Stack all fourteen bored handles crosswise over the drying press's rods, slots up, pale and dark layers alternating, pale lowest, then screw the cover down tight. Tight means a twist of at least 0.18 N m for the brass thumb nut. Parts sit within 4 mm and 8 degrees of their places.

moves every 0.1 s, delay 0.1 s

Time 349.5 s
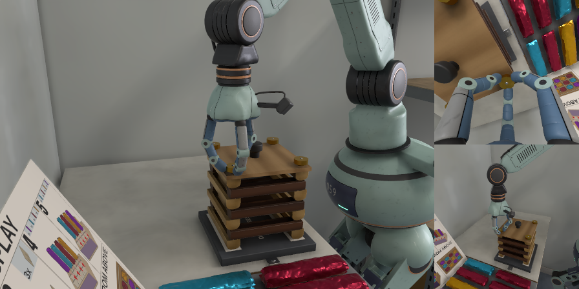C519 R507563413499600500432499426020t500482646i518507646m487511646e561462469

R501499499500552500500
R500499499499552500500m519476483
R500499499499551500500
R500499498500549500500i468494481m518474482
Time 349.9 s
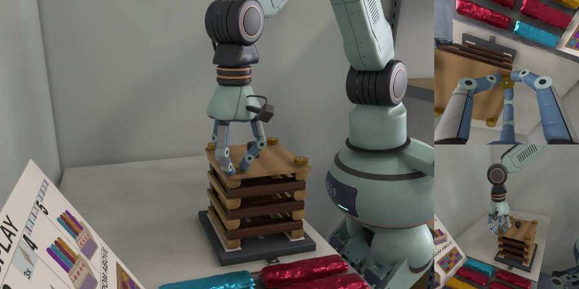C519 R507563413499600500400499503021t500482646i519505646m488512646e561462469

R498499498500531500500i467496481m521479483
R499499500i469500483m522476481
hold
Ri470501484
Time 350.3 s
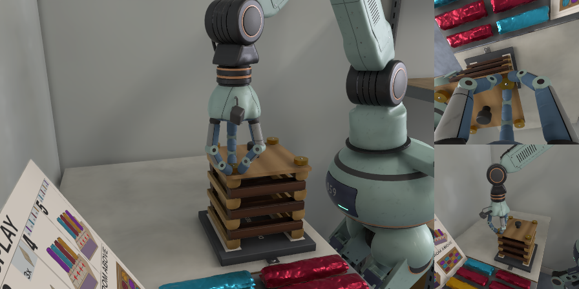C519 R507563412500600499412500547019t500483645i517502645m484510646e561462469

R499499501500503500500
R499499501500516500500i469502483m523475480
R499500501500526500500
R500500501499520500500t501521489i469504484m522474480
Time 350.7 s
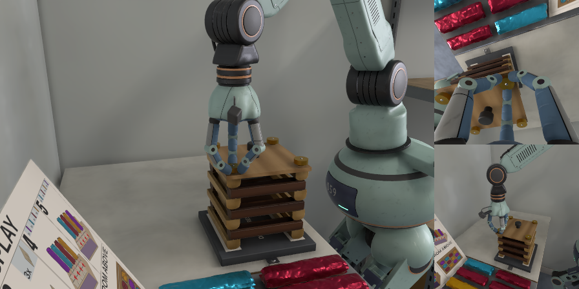C519 R507563412500600500417500555019t500483645i517502645m485511646e561462469

Rt501521489m521472480
Rt501520489i468506484m520470480
hold
R500500502t501515492i475501488m521480485
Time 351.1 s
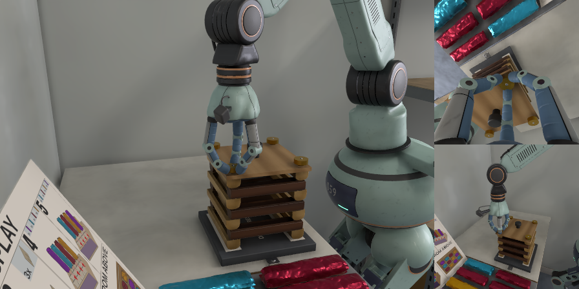C519 R507563412500600499427500568019t500483645i516503645m483510646e561462469

Rt500505498i493498497m509494496
Rt500499500i503498500m502503500
Rt500497500i504499500m500504500
R501500502t500496500i506499500m498505500
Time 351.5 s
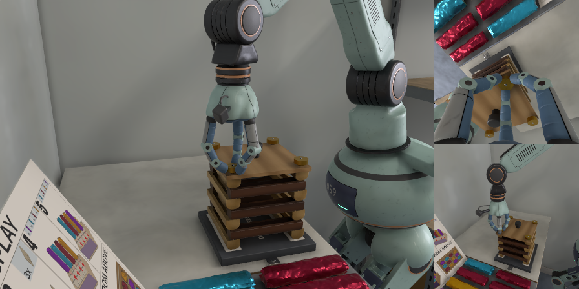C519 R507563412499600499427500569021t500482646i515507645m481509647e561462469

Rt500493500i507504500m495505499
Rt500492501i507506501m496503500
Rt500495501i504506501m497501500
Rt500499500i501504501
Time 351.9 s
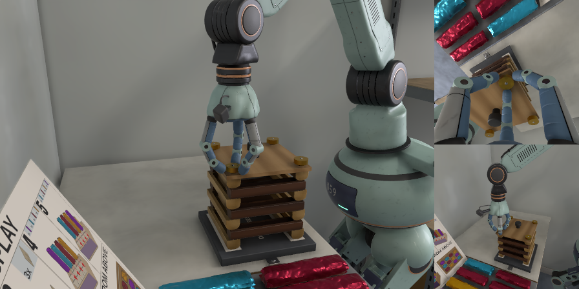C519 R507563412500600499427500569034t500474646i522509645m478514646e561462469

hold
R500498500
R500486501501498500500
R499474504501493500500
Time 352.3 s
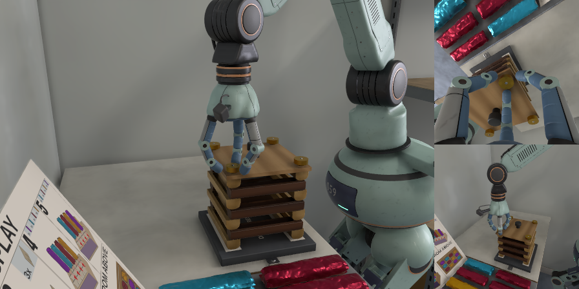C519 R507563412500600499427500569038t500473646i524513646m477514647e561462469

R495473517500482500500
R491479532500471500500
R489484541500466500500
R488488544500465499500
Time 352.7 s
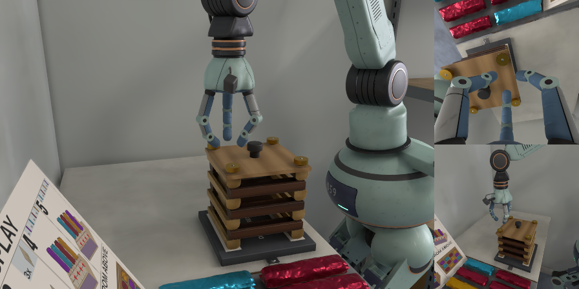C519 R505552420499600499412500548038t500473646i524513646m477514647e565458475

R488495544501465499500
R488502543501464500500
R490518535501464500500
R493531525500466500500
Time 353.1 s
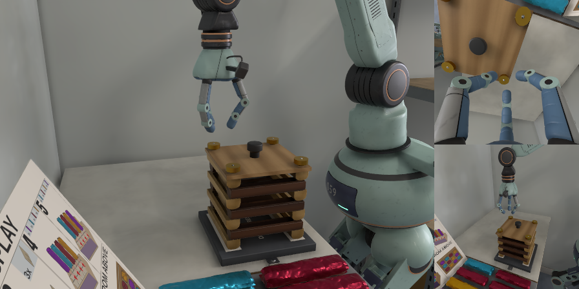C519 R499551441500600499400500491038t500473646i524513646m477514647e567455483

R497533512500478500500
R499525503501491500500
R500513500
R500504500500500500500
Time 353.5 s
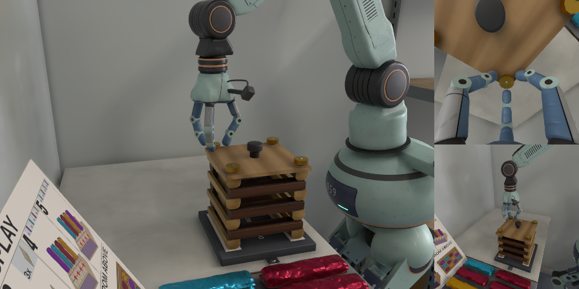C519 R497562445500600500407500464038t500473646i524513646m477514647e563457483

hold
Ri500501500
Rt500505500i495498500m505497500
Rt500503500i498499499m503498499
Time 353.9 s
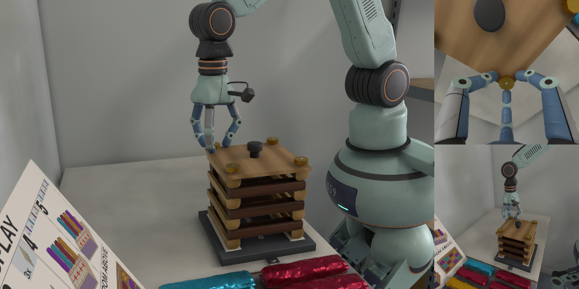C519 R497563446500600500407500464037t500473646i523513646m477514647e562457483

Rt500508497i488493495m512493495
Rt500514494i482489491m519489490
Rt500511496i485492494m515491493
R501500500t500508497i487493494m513492493
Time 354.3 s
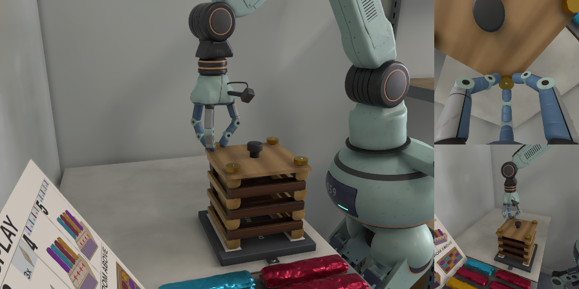C519 R497563445500600500407500464022t500481644i517509644m484510644e562457482

Rt500509496i486493493m514492493
Ri485492492m515491492
R501500500500501500500t500510495i484491491m516491491
R501500500500502500500t500511495i484490491m517490490
R501500500500503500500i483490490m518489490
R501500500500513500500t500512494i482489489m519488489
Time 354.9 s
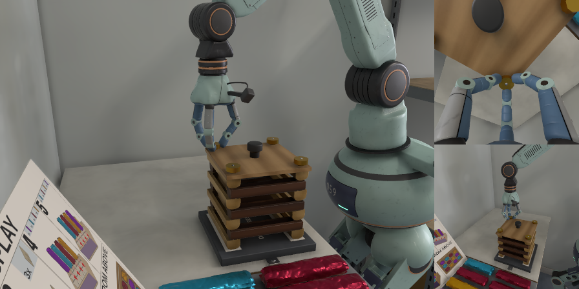C519 R497563445500600500406500466021t500482644i516509644m484510645e562457483

R501500500500523500500t500513494i481489488m520488488
R501500500501528500500i479489487m520487487
R501500500501527500500t500514493i478489487m520486487
R501500500500517500500t500515492i477489486m520485486
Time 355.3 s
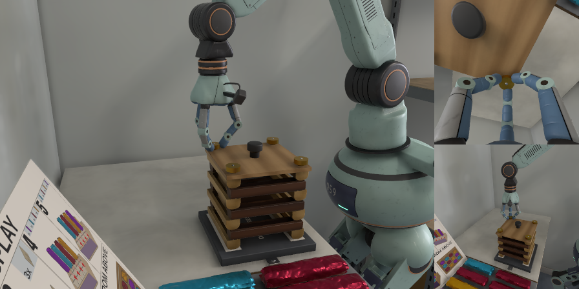C519 R497563446500600500400500493020t500482644i517509644m486511644e562457482

Rt500516492i476488485m521484485
hold
hold
R501500499500516500500
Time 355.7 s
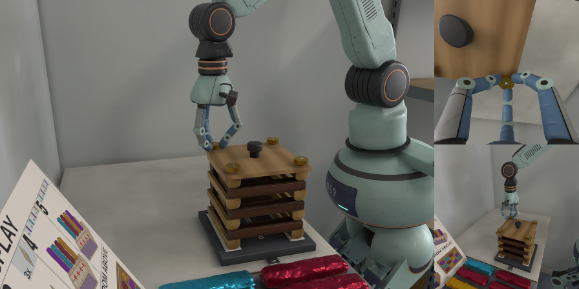C519 R497563446500600500400500508020t500482644i516509644m486511644e562457483

R501500499500529500500
R501500499500522500500t500516491i475488484m521483484
hold
hold
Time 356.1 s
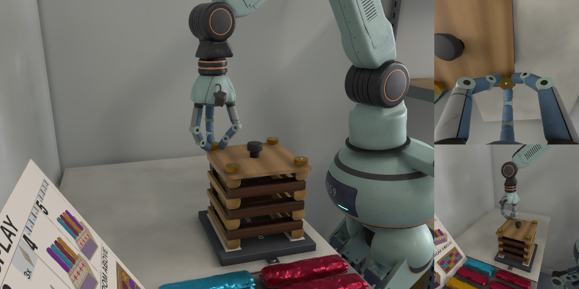C519 R497563446500600500405500532020t500482644i517508644m486511644e562457483

Ri474489484m520481484
R501500499500503500500
R501500499500513500500
R501500499501522500500
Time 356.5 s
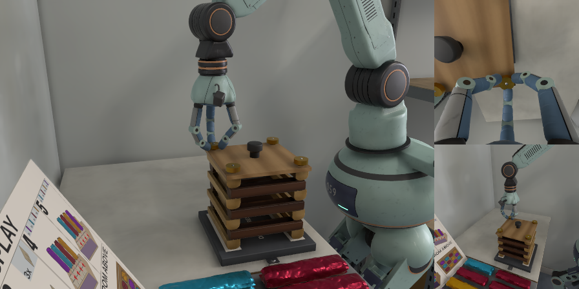C519 R497563446500600500407500536020t500482644i516508644m486511644e562457483

R501500499501517500500
R501500499500507500500
Rt500516492i474490484m519480485
hold
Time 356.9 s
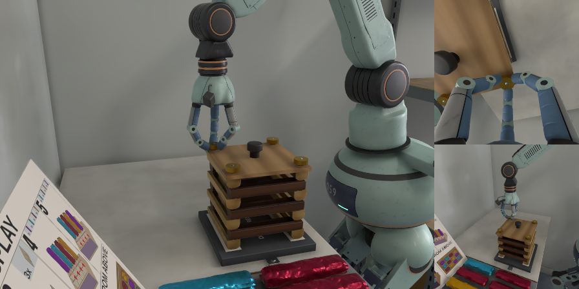C519 R497563446500600500417500555020t500482644i516509644m486511644e562457482

R501500499500502500500
R501500499500510500500
R501500499500516500500
R501500499500512500500m518479484
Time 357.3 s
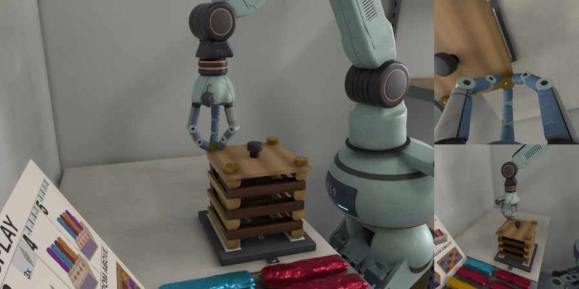C519 R497563446500600500420500560020t500482644i516509644m486511644e562457483

hold
R500500499500502500500
hold
R501499499500502500500
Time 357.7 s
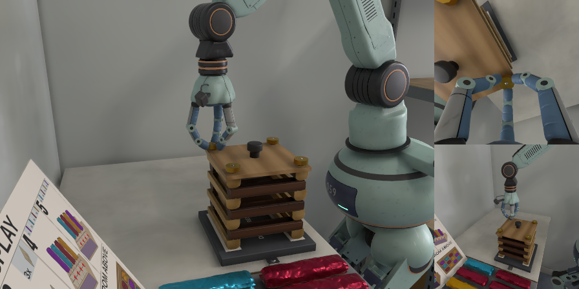C519 R497563446500600500426500568020t500482644i516509644m486511644e562457483

R501500499500509500500
R501500499500515500500m517478485
R501499499500512500500
hold
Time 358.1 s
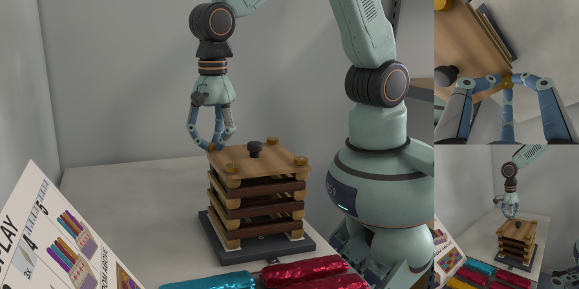C519 R497563446500600500434500575020t500482644i516509644m486511644e562457483

hold
Rt500513494i480492489m516485489
Rt500504498i493497497m505494497
Rt500499500i501500500m499500500
Rt500497500i502501500m497501500
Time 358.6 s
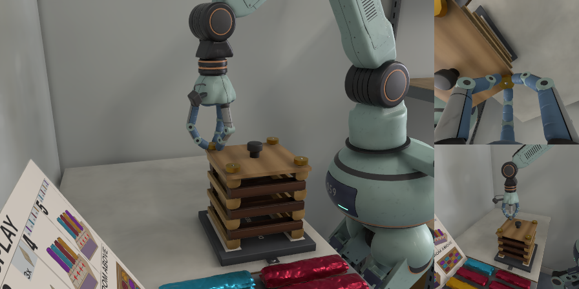C519 R497563446500600500437500578020t500481644i516509644m487511644e562457483

R500500499t500497500i502501500
hold
Ri500501500m499499500
hold
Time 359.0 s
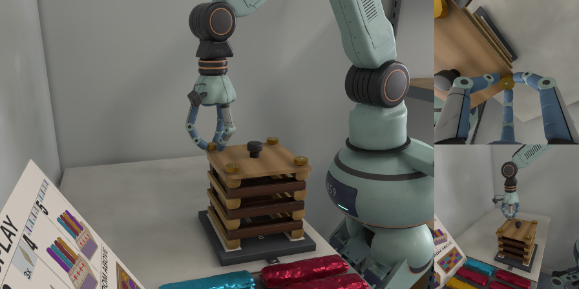C519 R497563446500600500438500578027t500478644i519511645m483513645e562457483

hold
Rt500501500
R500498500
R500489500500499500500
R502479500500496500500m500499499
R511478503500486500500t500498500i501500500m498500500
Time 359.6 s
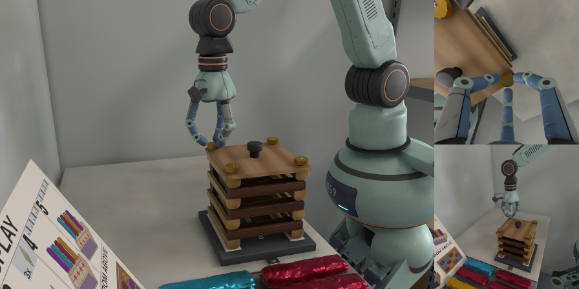C519 R497560446500600500437500577027t500479644i519511645m483513645e563456483

R522483506500475500500t500496501i503501501m496501501
R530491508500470500500t500496502i504502501m495501502
R533497509500469500500t500496502m495501502
R534500510500469499500i503501501
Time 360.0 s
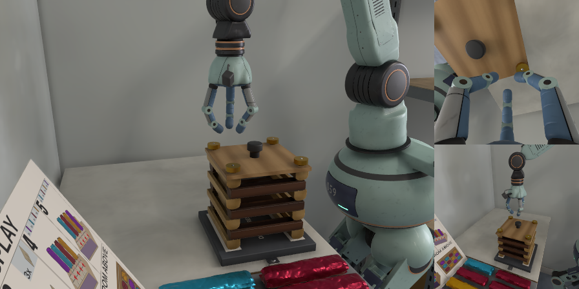C519 R508554448500600500413500549033t500475646i521512646m480513646e572452487

R534500510500469499500i502501501
R534500510500469499500
R533502509500470499500m499500500
R529510508500470499500
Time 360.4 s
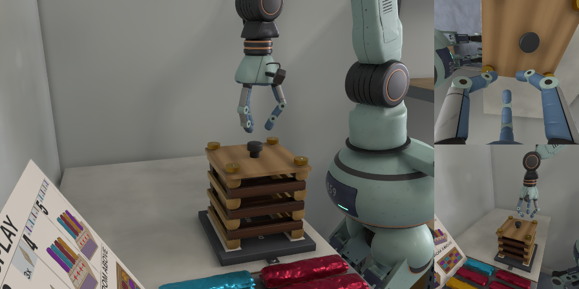C519 R522554453500600500400500505037t500473647i523513646m477514646e583448494

R522518506500472500500
R512520504500483499500
R504517502500495499500
R500511500
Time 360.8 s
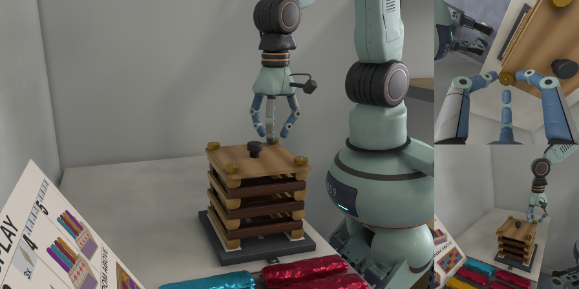C519 R530560455500600500404500473037t500473647i523513646m477514646e588447496

R500504500500500500500
R500500500
hold
hold
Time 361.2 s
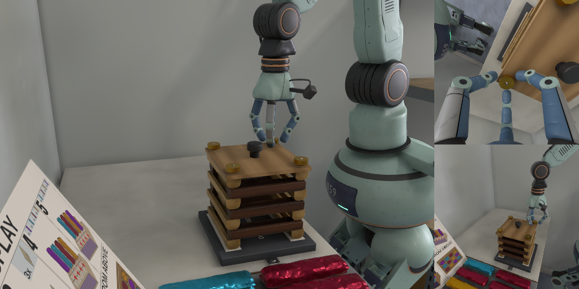C519 R530563455500600500404500473037t500473647i523513646m477514646e586448495

Rt500506500i495497500m505497500
R500500500500501500500t500503499i497499499m502498499
R500500500500502500500t500509496i488493495m512493495
Rt500505500i496498500m504498500
R500500500500501500500t500502501m502499501
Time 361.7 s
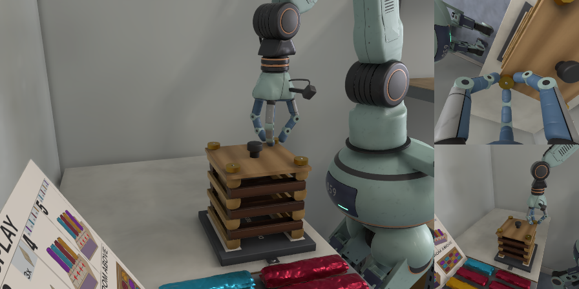C519 R530563455500600500403500474024t500479645i517510645m483510645e586448495

R500500500500503500500t500501500i498499499m503499499
R500500500500513500500t500510495i486492492m514492492
R500500500500523500500t500518489i476486483m524486483
R500500500500527500500t500519489i475486483m524485483
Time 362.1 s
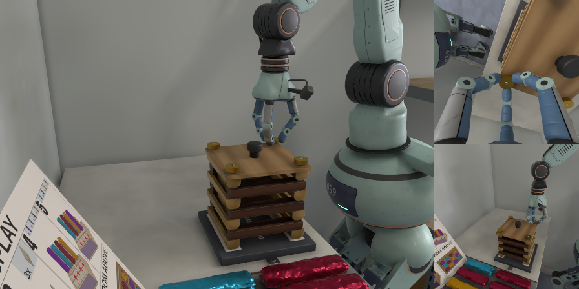C519 R530563456500600500401500483023t500480646i517509645m484510645e586448495

R500499499500525501500i475488484m521485485
R500499499500516501500i473490484m519484486
R500499500500506500500t500515492i476494487m516484488
R500499500t500511495i481498492m511486492
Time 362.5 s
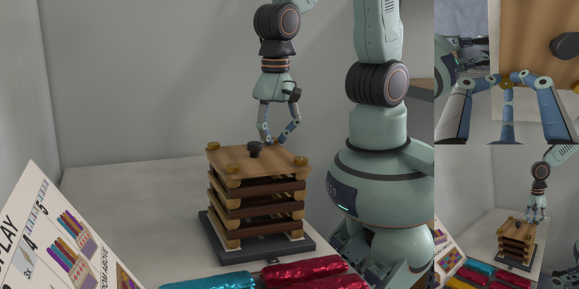C519 R530563455500600500402500517020t500481644i517505644m487512644e586447495

Rt500513494i479497490m513483490
R500499500500502500500t500516491i475495486m517481486
R500499500500515500500t500518491i473495485m519480485
R500499500501529500500
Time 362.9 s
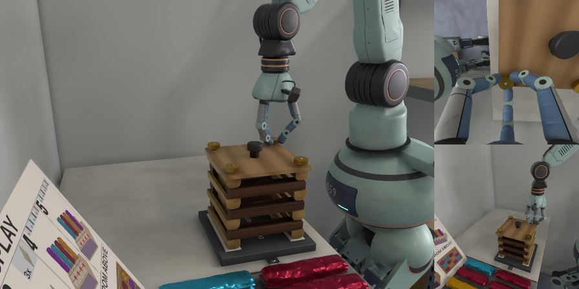C519 R530563455500600500402500521020t500481644i517505644m486512644e586448495

R500499501501536500500i473497485m518478484
R500499501500535500500
R500499501500522501500i472502485m514473484
R500499502500509501500i472505486m513470484
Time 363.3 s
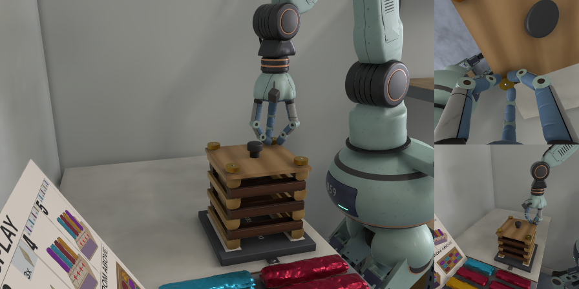C519 R530563455500600500423500564020t500482644i516500643m490516644e586448495

R501499503500502500500i473508487m512469484
Rt501517491i474509488m512468484
Rt501517490i474510488m511467483
Rt501513493i480506491m510474488
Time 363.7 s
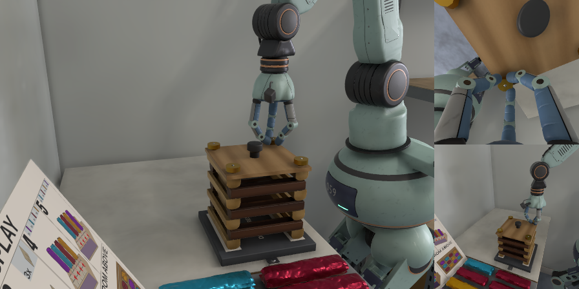C519 R529563455500600500425500566018t500482644i515500643m489516644e586448495

Rt500505498i495498498m505493497
R504499502500496500500t500501500i504493500m500503500
R504499502500486500500t500501500i504494500
R503500501500475499500t500501499
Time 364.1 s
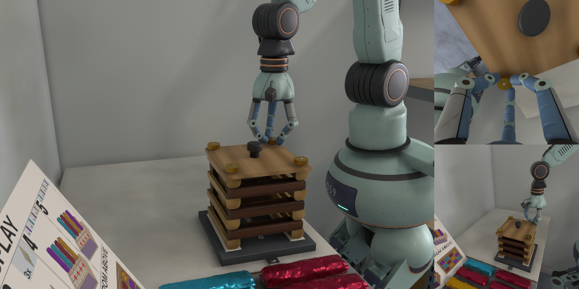C519 R529563455500600500422500562022t500479645i514507644m488516644e586448495

R502500501500470499500i501494499
R501501501500471500500i498495498
R501501501500481500500t500502499i498494498
R501500500i497493497
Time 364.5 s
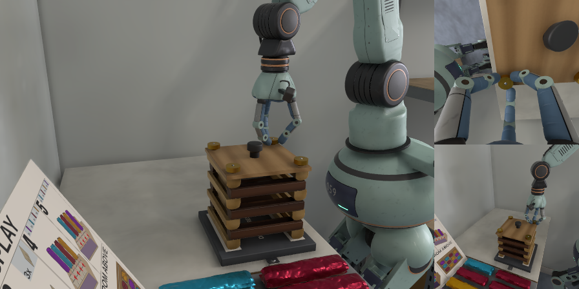C519 R530563455500600500404500528024t500479645i518504645m488517644e586447495

Ri496493497
Rt500502499
Rt500499501i496506501m496493501
R501500501t500505498i489505498m503488497
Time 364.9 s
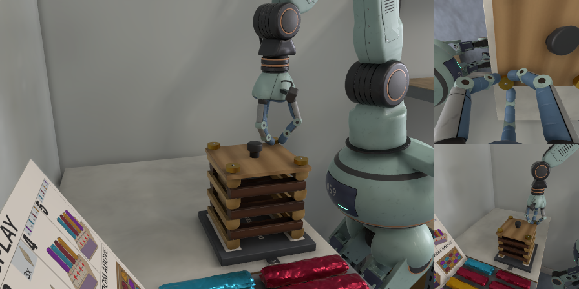C519 R530563455500600500403500525024t500479645i518500644m487517644e586448495

Rt500508497i485502496m509487495
Rt500510495i483497492m513489492
R500501502500503500500t500511495i481495490m516488490
R500501502500513500500t500513494i478494488m518487488
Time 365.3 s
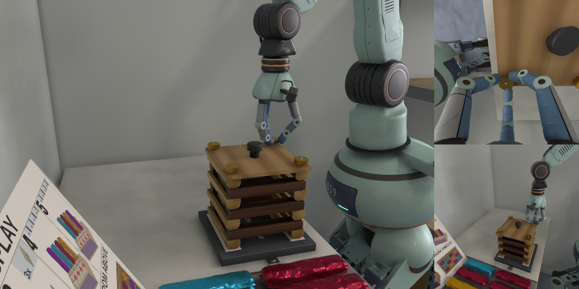C519 R530563455500600500403500525021t500481644i517503644m485512645e586447495

R501500501501523500500t500515493i476494487m520485487
R501500501501527500500t500517491i473494484m521483485
R500500501500526500500i472495484
R500500501500517500500i471497485m517479486
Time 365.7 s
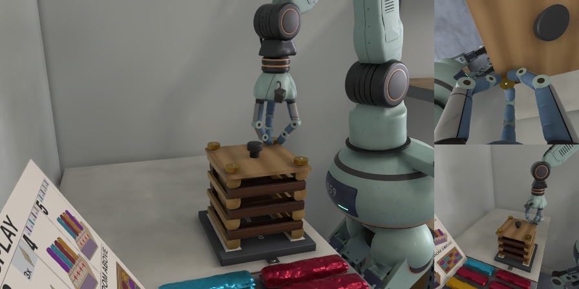C519 R530563455500600500416500555020t500482644i518498643m490515643e586448495

R499499501500507500500i471500485m515478487
Ri470501485m513476487
hold
Rt500513494i476499489m513483490
Rt500504498i492500497m504494497
Rt500499500i501500500m499500500
Rt500497500i502502500m497501500
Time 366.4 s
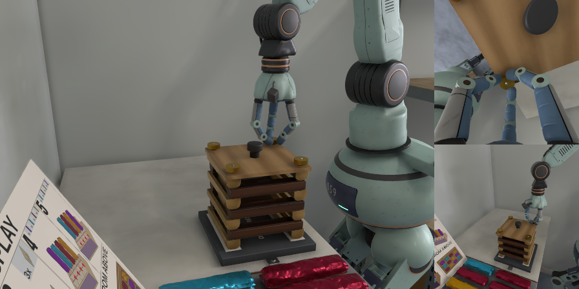C519 R530563456501600500422500563021t500482644i519496643m492516643e586448495

Rt500496500i503503500m495502500
Rt500482501i515516502m480507502
R500500500t500478501i518519502m479504502
Rt500486501i512519502m483502502
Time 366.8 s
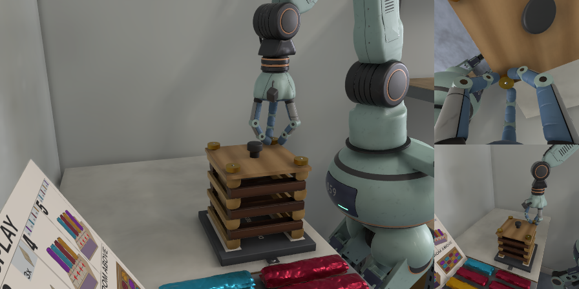C519 R530563456500600500423500563032t500475645i524500644m486518644e586447495

Rt500497501i503511501m491499501
Ri498505501
Rm498499501
hold
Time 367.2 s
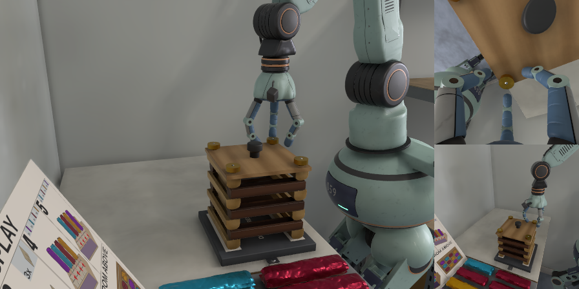C519 R530563456500600500423500563060t500461646i535518646m469520646e586447495

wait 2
R500499500
R500490500
R500479500
R500471500
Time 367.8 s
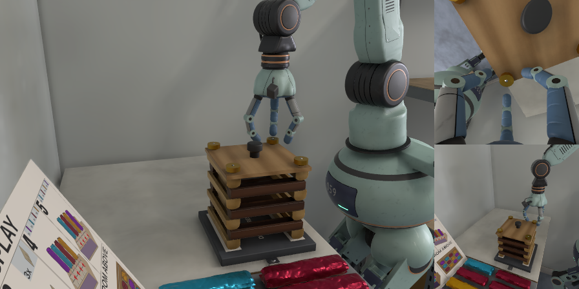C519 R530560456500600500423500563059t500463646i533518646m468519647e587447496

R499465499
R499464499
R500465500
R500472500
